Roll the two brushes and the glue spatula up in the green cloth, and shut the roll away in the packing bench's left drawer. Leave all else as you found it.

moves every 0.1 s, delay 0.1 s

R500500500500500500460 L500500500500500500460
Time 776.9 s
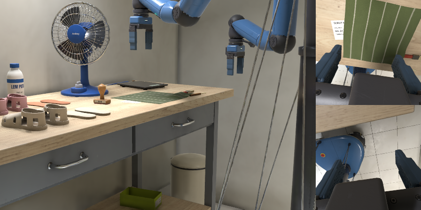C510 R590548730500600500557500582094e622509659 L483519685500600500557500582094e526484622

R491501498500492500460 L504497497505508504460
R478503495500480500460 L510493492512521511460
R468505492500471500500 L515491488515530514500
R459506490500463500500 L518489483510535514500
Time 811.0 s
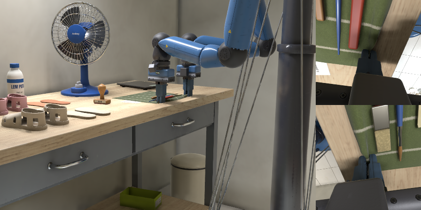C510 R534569696500600500417500555007e614514695 L504569652500600500583500444002e564518598

hold
hold
R509499495 L509499494
R517497489 L517496489
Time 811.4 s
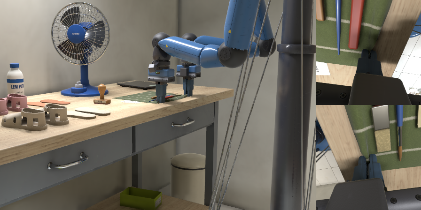C510 R535569695500600500417500555007e615514696 L506569651500600500583500444002e565518597

R520493487 L519493487
R518490489 L517490488
R504488498 L504488497
R488488507 L489488508
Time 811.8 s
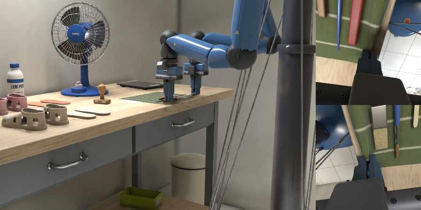C510 R542565691500600500417500555007e620511699 L512565647500600500583501444002e569519593

R480492513 L480492513
R478496515 L477496514
R478499515 L478499514
R479503514 L480502514
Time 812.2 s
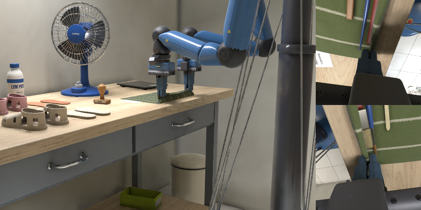C510 R532563697501600499417501555007e611515694 L502563653501600500583500444002e561517600

R481506512 L481506513
R485508510501500501511 L484508511500500501516
R491505506 L490505506
R497502502500500500500
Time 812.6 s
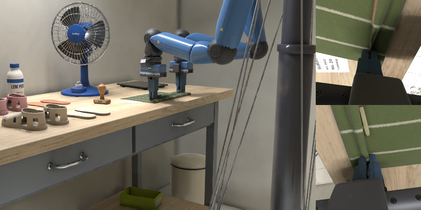C510 R525565702500600500417500555007e604517693 L496565657500600500583500444002e556515605

L500500500
hold
hold
R498499501 L499499501
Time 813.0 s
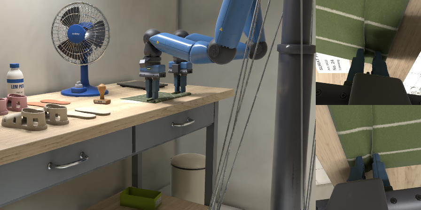C510 R525566702500600500417500555018e604517693 L496565657500600500583500444018e556515605

R490497507 L490497506
R481494514500500500512 L480494512500500500512
R474487520 L471487516
R470482525 L466482519
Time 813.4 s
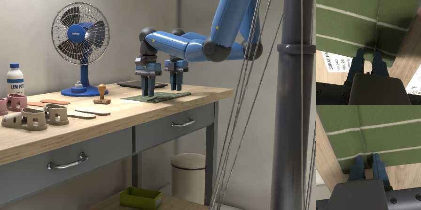C510 R518562707500600500417500555025e595518693 L488562662500600500583500444020e549512611

R467484528500500501500 L462483520
R466489529501500502500 L460488521
R468493526 L463493520500500500500
R473497522 L470496516
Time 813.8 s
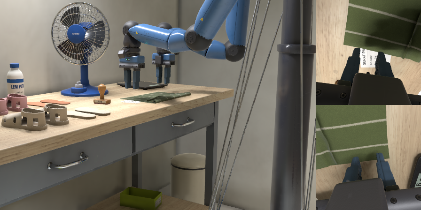C510 R503557719499600500417499555030e578519697 L471557671500600500583500444030e533502621

R484499513 L483498509
L495499503
hold
hold
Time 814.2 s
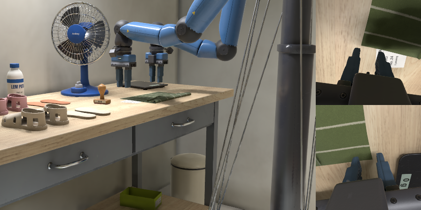C510 R499557723499600500417499555030e574518699 L466557674500600500583500444030e529498624

hold
hold
R500511499500502499500 L503510506500502500500
R502521497499504498500 L506520512500503500500
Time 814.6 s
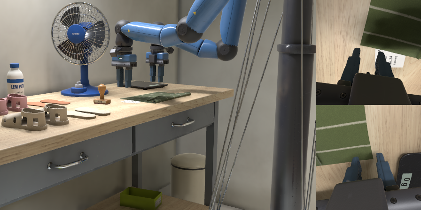C510 R499559723499600501417499556030e574519699 L467558674500600500583500443030e530498624

R503523497 L506523511500503500500
R502520498500501500500 L504521507
R501516498500501500500 L503517504
R500512499 L501512501
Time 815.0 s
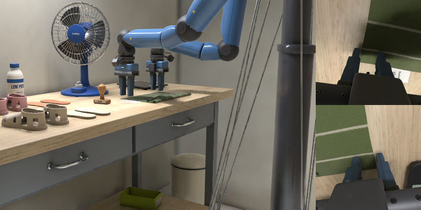C510 R500568722500600500419501559030e576519698 L469568678500600500581500441030e529496627

R500506500 L500506500
hold
hold
R500502500500500500470 L500502500500500500490
L500502500500500500490
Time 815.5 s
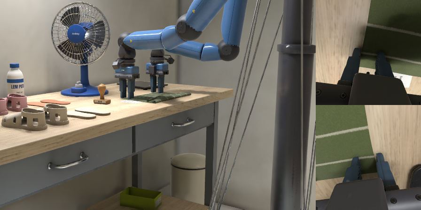C510 R500569722500600500419501559030e576519698 L469569678500600500581500441030e529496627

L500502500500500500490
hold
L500502500500500500490
L500502500500500500490
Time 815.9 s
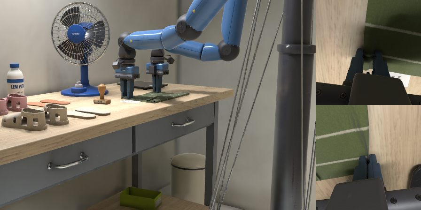C510 R500569721500600500419500559004e576519698 L469569678500600500581500441021e529496627

L500502500500500500490
hold
L500502500500500500492
L499502500500500500495
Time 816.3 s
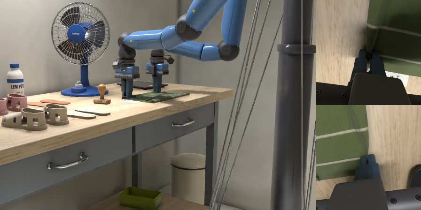C510 R500569721500600500419500559003e576519698 L469569678500600500581500441011e529496627

L499502500500500500495
L500502500500500500495
hold
hold
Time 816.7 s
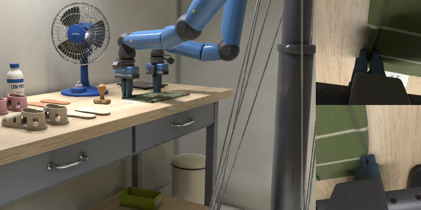C510 R500569721500600500419500559003e576519698 L469569678500600500581500441008e529496627

hold
hold
hold
hold
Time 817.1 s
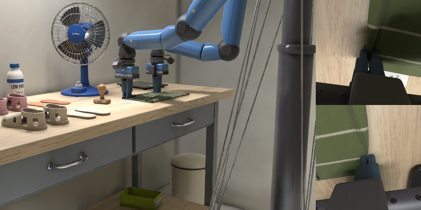C510 R500569721500600500419500559003e576519698 L469569678500600500581500441008e529496627

hold
R506490496 L505490496
R513479491 L512478491
R520472486 L520472485
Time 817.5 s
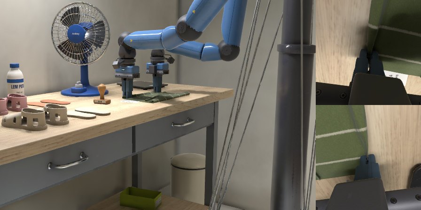C510 R502566720500600500419500559003e578519697 L470566677500600500581500441008e532500625

R527472481 L527472480
R531476477501500503500 L532476477
R532481475501500505500 L534481475
R534488475 L535489474
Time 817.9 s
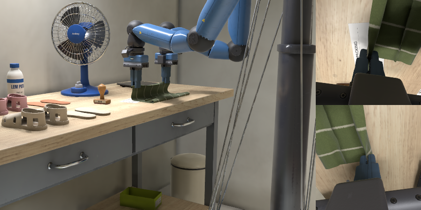C510 R514555711497600501419497559003e593519694 L482555668499600500581500441008e544509615

R535495474 L536496473
R536504474499500497500 L536504474
R536512475499500495500 L535512475
R532521477 L531521477
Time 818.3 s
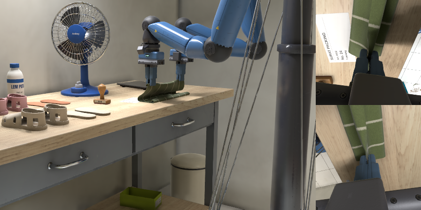C510 R529554700498600501419498559003e609515694 L498554657499600500581500441008e558516604

R527527480499500499500 L527527480
R521527485 L521527485
R516523489499500500516 L515523489500500500510
R509513494 L508513494
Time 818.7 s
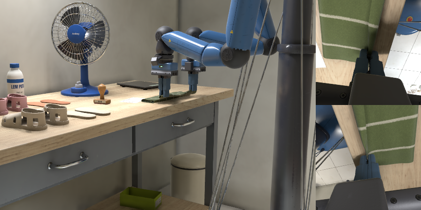C510 R541565692500600500419500559003e621511699 L509565649500600500581500441008e568519595

R502504498500500500500
L500500499
hold
hold
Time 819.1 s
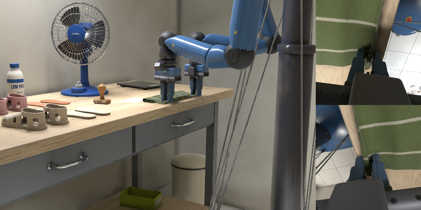C510 R542568691500600500419500559019e621511700 L510568648500600500581500441018e569519594

R500497501500500500540 L500497499500499500518
R499484505500500500540 L497486494501495501500
R497472511500499500540 L494477487502489502500
R493474526500498500529 L490481478504476503500
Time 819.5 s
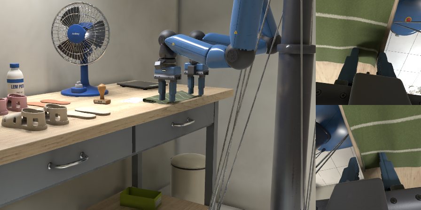C510 R542563693500600500419500559054e621511697 L509563646499600501584502446036e570519593

R489484540500498500500 L486490470507463505500
R487493547500498500500 L485497467509458505500
R486499550501497500500 L485500466510458504500
R486501552501497500500 L484500466511458503500
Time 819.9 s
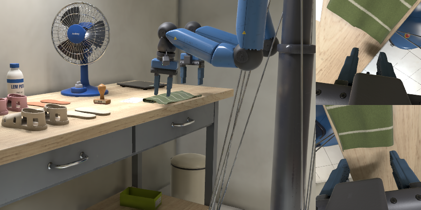C510 R537557710500600499417500556076e609515686 L504559633489599509599511499036e578519586

R487501552501497500500 L484500467512459502500
R487500552502497500500 L484500467513459501500
R487500551502497501500 L485500467514459501500
R487500550 L485500467515460500500
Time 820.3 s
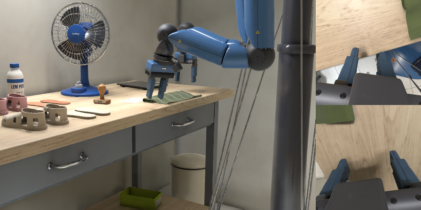C510 R531557733499600500415499552076e592518689 L496559618478596519579506561036e586518585

R487500550501498500500 L485500467517461498500
R488500546501497499500 L484499467518461497500
R489501539 L484499467519462497500
R493500522501499500500 L485500467520463496500
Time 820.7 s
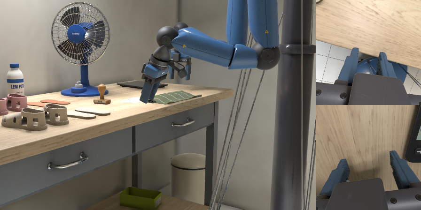C510 R526557753499600500413499549076e579519700 L490559603467590527530483594036e588518589

R498499507 L485500466521463495500
L485499465522464494500
L485498465524465493500
L485499466525465492500
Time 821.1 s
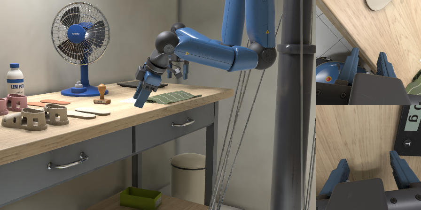C510 R525557757499600501413499549076e578519701 L483559588457583536475451583036e583519591

L485499467524467491500
L485499468521473492500
L487499470517479494500
L493499481510488496500
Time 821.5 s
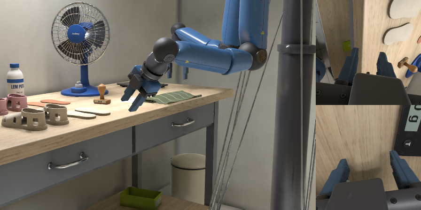C510 R525557757499600501413499549076e578519701 L476559573449575542438434542036e575519588

L498500494
L500500500
hold
hold
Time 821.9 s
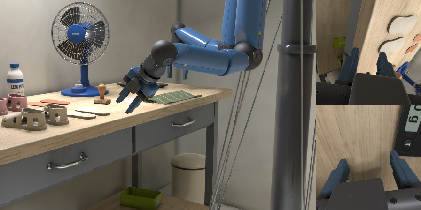C510 R525557757499600501413499549076e578519701 L475559570448574543434433534036e573519587

hold
B499503499
B499510497
B499520494
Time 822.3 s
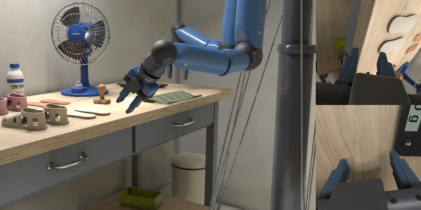C510 R525557757499600501413499549076e579519699 L475558569448574542434433534036e573519585

B499530491
B498539489
B498546487
B498550486
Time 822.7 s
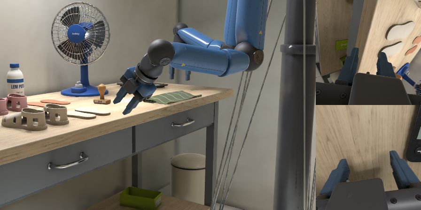C510 R528557745499600501414499551076e580519684 L472558559449574544435433536036e571519570

B498552485
B498551485
B498549485
R500501501 B498546486
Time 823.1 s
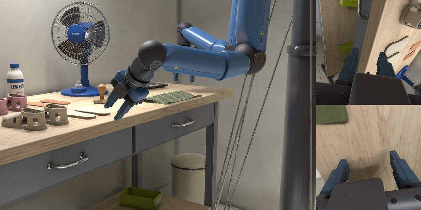C510 R532557724499600501417499555076e581519661 L468559541451574547437433539036e567519548

B498540488
B498532491
B499523493
B499513496
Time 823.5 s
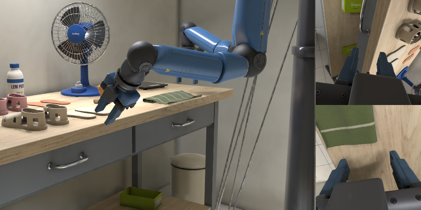C510 R534556709499600501419499558076e581519647 L464559528453574548438433541036e563519534

hold
hold
hold
hold
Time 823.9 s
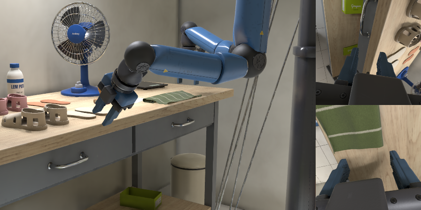C510 R534557708499600501419499558076e581519646 L463558528453574548438433542036e563519534

hold
hold
hold
hold
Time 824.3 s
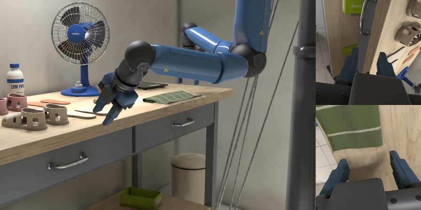C510 R534557708499600501419499558076e581519646 L463559528453574548438433541036e563519534

hold
hold
L495513501502500503500
L490527502505500507500
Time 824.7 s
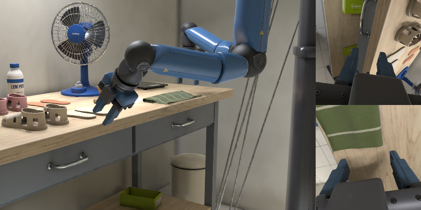C510 R534557708499600501419499558076e581519646 L463559528452573549439433541036e563519533

L487536502506500509500
L485539503506500510500
L484540505507500510500
L483540507506500510500
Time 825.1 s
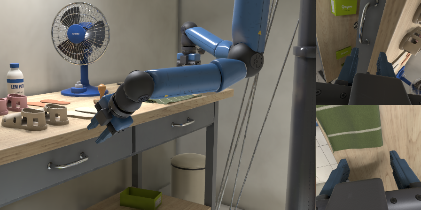C510 R534557708499600501419499558076e581519646 L457576530443561555449421534036e558519531

L479537511504500508500
L477533516503500505500
L478525518
L480519518
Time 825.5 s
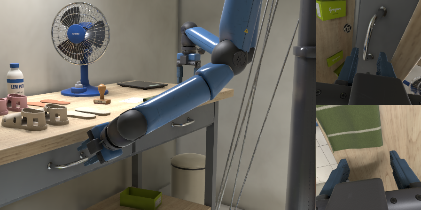C510 R534557708499600501419499558076e581519646 L449590534438551559457414529036e547517527

L484513515
L489509511500499500464
L495504505
L499501501
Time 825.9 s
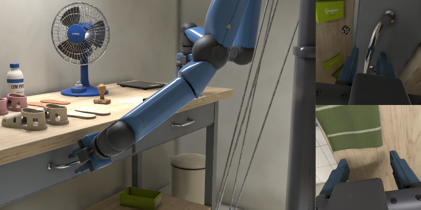C510 R534557708499600501419499558076e581519646 L441597541437551559457414529036e535514525

L500500500
hold
hold
hold
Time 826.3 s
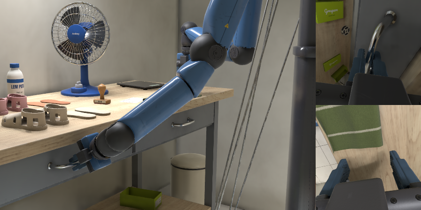C510 R534557708499600501419499558076e581519646 L441597541437551559457414529012e535513525

hold
L502501499
L510501494
L519501487500500499500
L531501479498500496500
